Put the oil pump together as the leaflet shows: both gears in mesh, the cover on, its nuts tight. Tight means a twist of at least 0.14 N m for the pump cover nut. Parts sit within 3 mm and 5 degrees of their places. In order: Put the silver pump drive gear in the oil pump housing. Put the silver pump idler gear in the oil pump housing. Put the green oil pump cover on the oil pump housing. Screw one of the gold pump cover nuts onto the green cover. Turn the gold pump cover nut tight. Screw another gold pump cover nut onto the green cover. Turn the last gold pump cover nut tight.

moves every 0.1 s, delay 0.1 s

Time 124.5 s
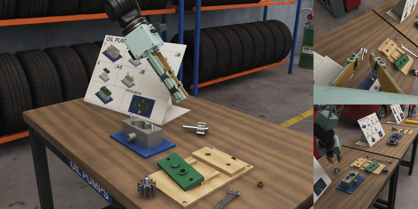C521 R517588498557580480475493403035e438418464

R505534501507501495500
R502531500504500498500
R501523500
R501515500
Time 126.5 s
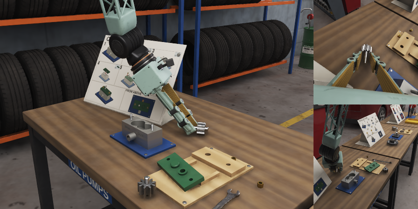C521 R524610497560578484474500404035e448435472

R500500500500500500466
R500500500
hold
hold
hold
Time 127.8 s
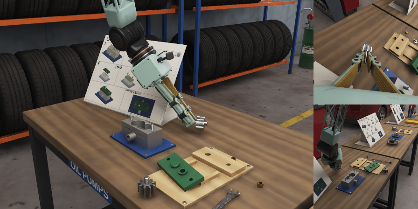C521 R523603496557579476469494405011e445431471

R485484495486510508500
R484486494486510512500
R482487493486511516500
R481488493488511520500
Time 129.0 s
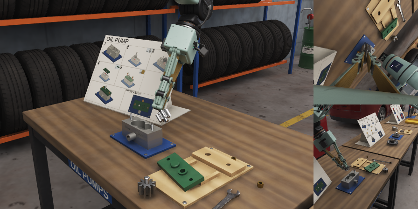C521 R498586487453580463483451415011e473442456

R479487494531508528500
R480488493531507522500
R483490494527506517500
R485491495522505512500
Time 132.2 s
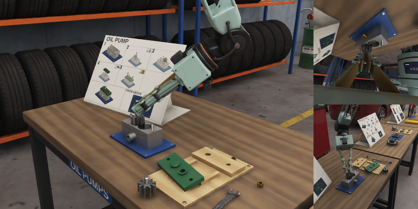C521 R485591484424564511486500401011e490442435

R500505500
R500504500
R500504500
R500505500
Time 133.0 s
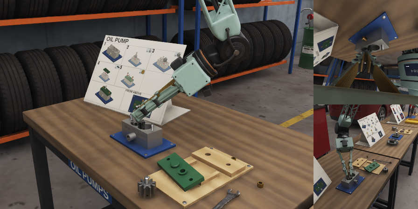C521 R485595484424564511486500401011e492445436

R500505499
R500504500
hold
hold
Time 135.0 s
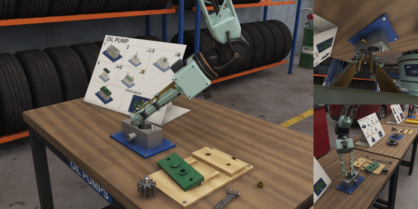C521 R485596484424564511486500401024e492446436

R522485494493500487500
R526483493487501477500
R530482492486501469500
R534487491488501465500
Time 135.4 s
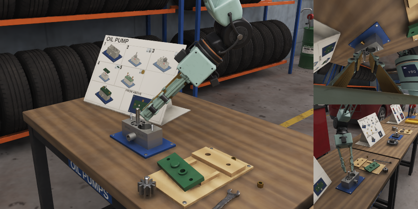C521 R495590481439579503483492402030e481430434

R533489491492501465500
R531488492496501466500
R528490493499501472500
R524491495501500478500
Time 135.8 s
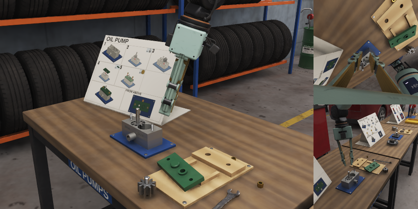C521 R509586477480598498476493403030e465411431

R518494497502499484500
R511496498501499490500
R506498498500500495500
hold
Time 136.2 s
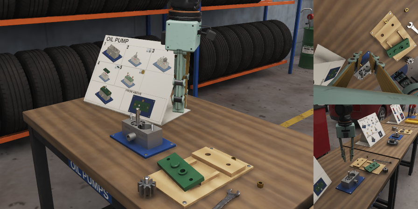C521 R515583476497600501476500403030e461406429

hold
hold
hold
B500503497
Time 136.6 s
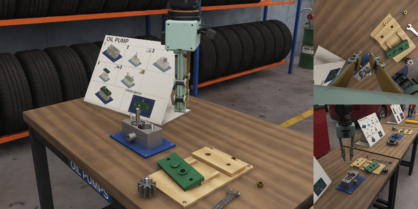C521 R516583476499600500476500403030e461406429

B500509489
B500519478
B500528468
B499537459
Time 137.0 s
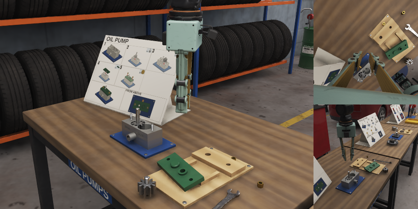C521 R518583473499600500472500404030e460406429

B497545450
B495552442
B493558436
B490563431
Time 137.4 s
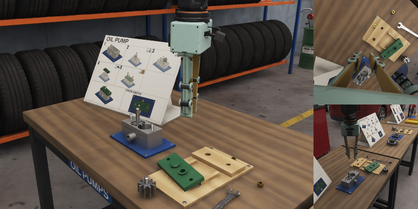C521 R521583463499600501457500410030e457406428

B485566428
B481567425
B477567424
B474565424
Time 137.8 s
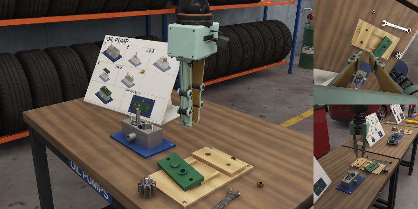C521 R519583448499600501441500419030e451406426

B472561427
R500500501499500499500 B469557430
R500500500 B469550435
B470543441
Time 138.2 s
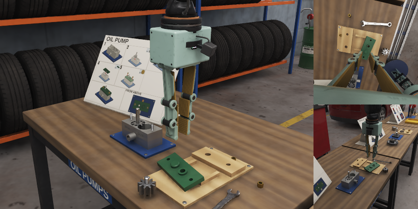C521 R507583427499600501423500436030e433406421

B473536449
B476529457
B481522467
R499500499 B486515477
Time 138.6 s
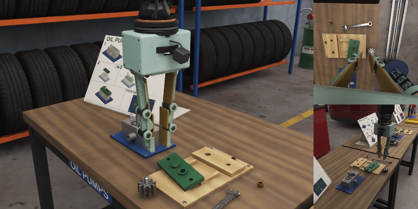C521 R495583413500600501415501447030e422406418

B492508487
hold
hold
hold
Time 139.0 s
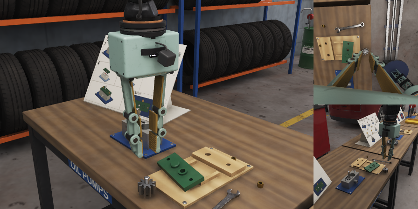C521 R492583409500600501413501450030e420405417

hold
hold
hold
R500507501
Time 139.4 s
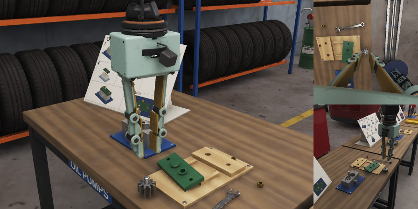C521 R492583409500600500413500450030e420405418

R500514502
R499518502
R499518502
R500519501
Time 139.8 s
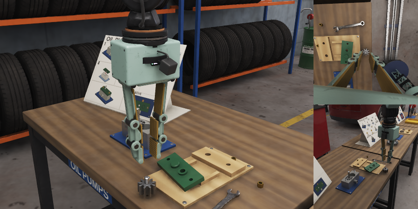C521 R492588410500600500413500450030e423408418

R500519501
R500517500
R500516500
R500515500
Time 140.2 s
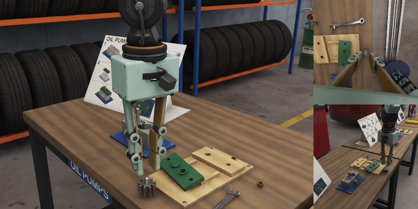C521 R492596410500600500413500450030e427413417

R500512500
R500510500
R500509500
R500506500
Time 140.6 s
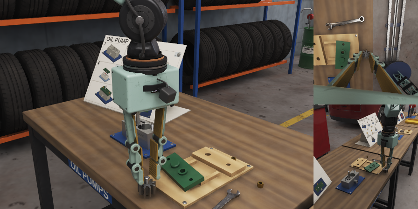C521 R492601410500600500413500450030e430417417

R500503500
R500501500
R500500500500500500470
hold
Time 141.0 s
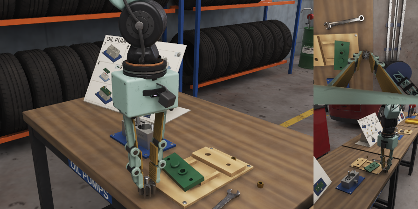C521 R492603410500600500413500450030e431418417

hold
hold
hold
hold
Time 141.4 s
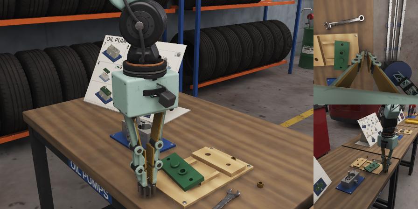C521 R492603410500600500413500450011e431418417

hold
hold
R500491502500499500500
R500482507
R499476525500497500500
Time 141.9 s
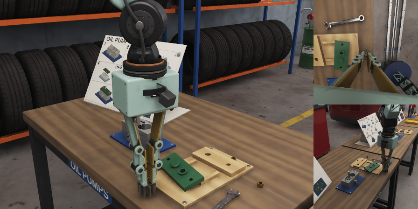C521 R492601411500600500414500449011e429415418

R498477545500495500500
R498479558499493500500
R497481561500492501500
R498484561501492501500
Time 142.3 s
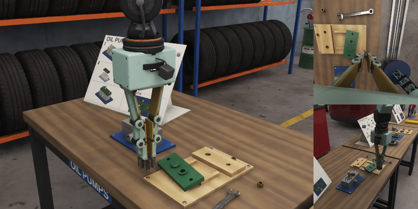C521 R491591430501600499418500443011e424409433

R497485562502492501500
R497485562502492500500
R497486561502492500500
R498490555502493501500
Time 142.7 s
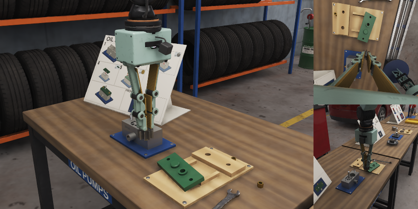C521 R490586453500600499424499435011e420406445

R499496548502494501500
R499504537
R499509526502498500500
R500511513
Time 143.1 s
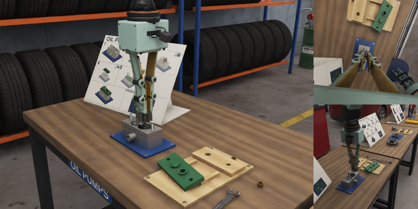C521 R489584475499600499430499428011e419407459

R500510504
hold
hold
hold
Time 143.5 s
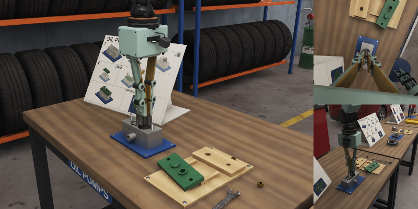C521 R489588477500600500431500428011e420408460

R500500500
hold
hold
R500500500500501500500
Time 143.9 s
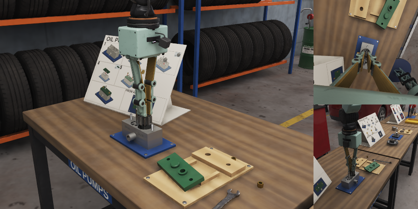C521 R489588477500600500431500428011e420409460

R500500500499503500500
R500502501499503500500
R500503501500502500500
R500505500500501500500
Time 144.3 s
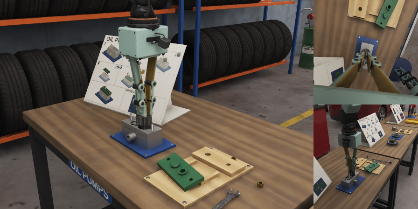C521 R489589477500600500428499430011e421409460

R500505499
R500505500
R500504500
R500504500
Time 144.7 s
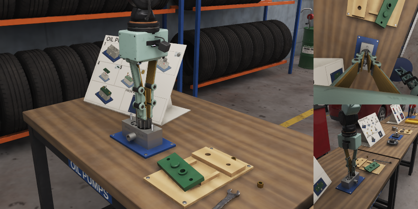C521 R489591477500600500428499431011e422410460

R500505500
R499505500
R499505500
R500505500
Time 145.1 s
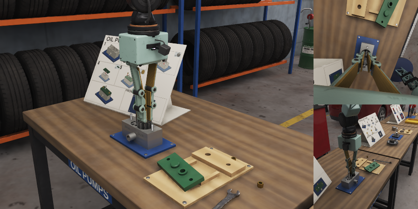C521 R489593477500600500428499431011e423412461

R500505500
R500505500
R500505500
R500505500
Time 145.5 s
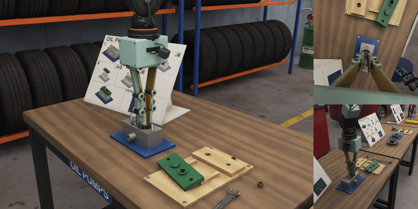C521 R489595477499600500428499431011e424413461

R500504500
R500503500
hold
hold
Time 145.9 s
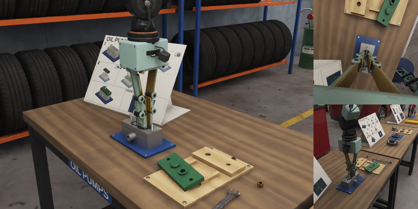C521 R489597477500600500428499431011e425414461

R500499500
hold
hold
R500500500
R500500500500500500510
R500500500
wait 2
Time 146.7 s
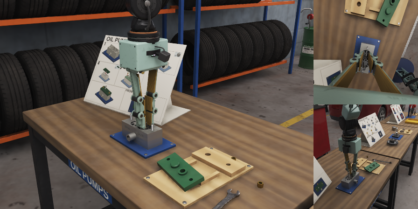C521 R489597477500600500428499431021e425414461

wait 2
R500492498500501500540
R502486493501501499540
R509486475504503498540
R518494457506505497540
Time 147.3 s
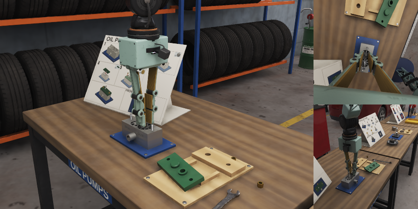C521 R489593475501600501427501432029e423411457

R522500446508507496535
R523502444508509494500
R522503444506510493500
R522504445505510492500
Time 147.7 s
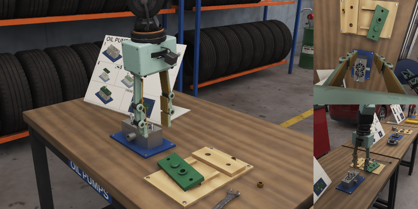C521 R497593456506599510421511439070e426411442

R520505450503509492500
R517506455501508493500
R514508465500506495500
R510509473499504497500
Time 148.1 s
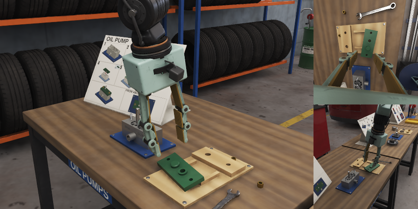C521 R507595432518597514415523452071e428414423

R506509484499502498500
R503509494
hold
hold
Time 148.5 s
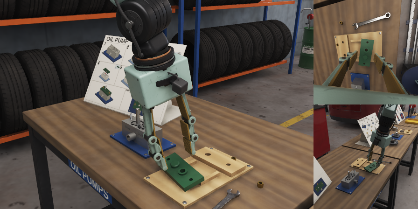C521 R509599426520597514415524454071e431417420

hold
hold
R502507501
R503512502
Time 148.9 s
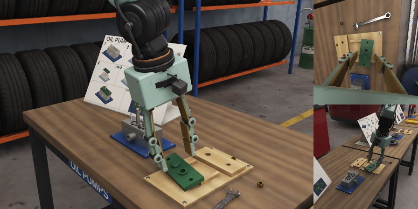C521 R509599427521597513415524454071e431417421

R503515502
R502512502499500499500
R502510502
R502508502
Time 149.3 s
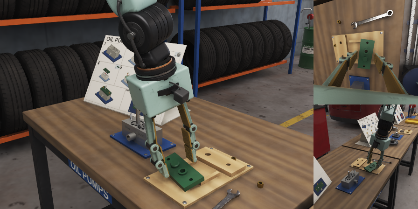C521 R510605427521597513415524454071e434421421

R502504500
R501503500
hold
hold
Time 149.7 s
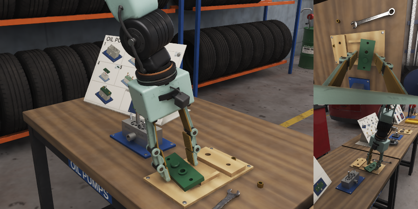C521 R511607428521597512415524454071e435422422

hold
R500500500500500500460
R500500500500500500460
R500500500500500500460
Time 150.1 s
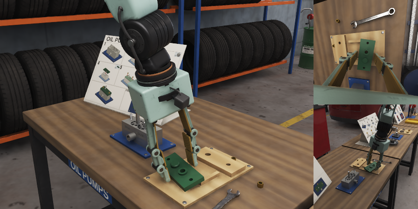C521 R511607428521597512415525454066e435422422

R500500500500500500460
R500500500500500500490
R500500500500500500490
R500500500500500500490
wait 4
R500491501
R499482503500498500500
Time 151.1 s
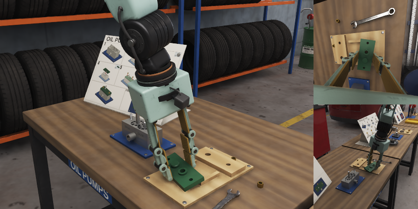C521 R511607428521597512415525454057e435422422

R496474509498488499500
R493473515496476499500
R491477519494468499500
R490481519493465499500
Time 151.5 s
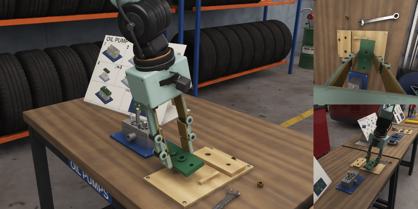C521 R509596432520597513429524434057e429414425

R491487520494463498500
R491488520494462498500
R491490520495462499500
R491492520495463499500
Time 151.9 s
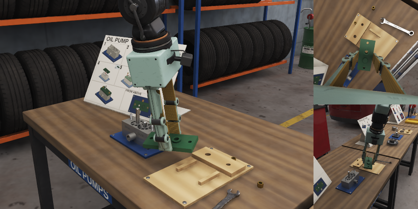C521 R505591441516598513476517404057e425410431

R491492519495463498500
R491492519495462498500
R491493519495462498500
R492494518495463499500
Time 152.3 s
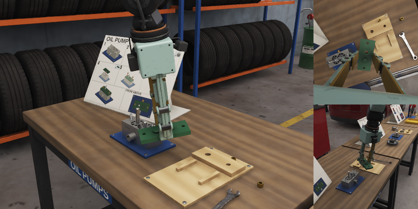C521 R501588448512598513525510404057e424408435

R492494518495463499500
R492493518495463499500
R492494518496463499500
R491493519496462499500
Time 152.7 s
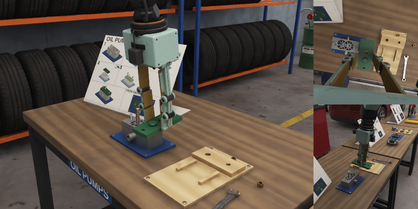C521 R497585457507599510577501437057e421407443

R491493519496462499500
R491493519496463499500
R491493520496463500500
R490493521496463500500
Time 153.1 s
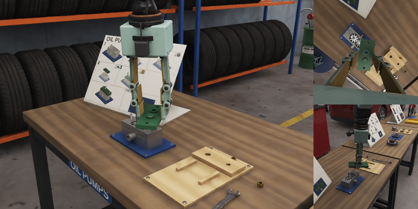C521 R493583465504600506599497488057e419405449

R490494521496464500500
R490495522497465501500
R490496521497469501500
R491497520498474501500
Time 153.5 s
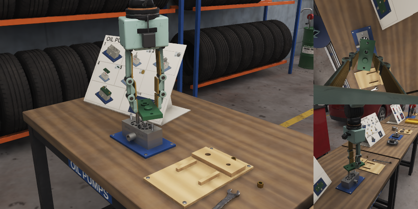C521 R490581473502600502594498535057e417404455

R492499517499481501500
R494502513499487501500
R496505507500493501500
R498506503
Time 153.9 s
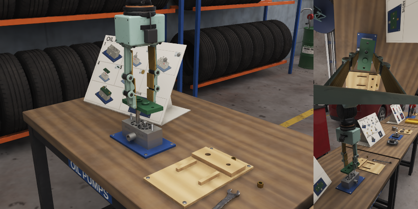C521 R486581480500600499578500562057e415404461

R500504501
hold
R500499500500500499500
hold
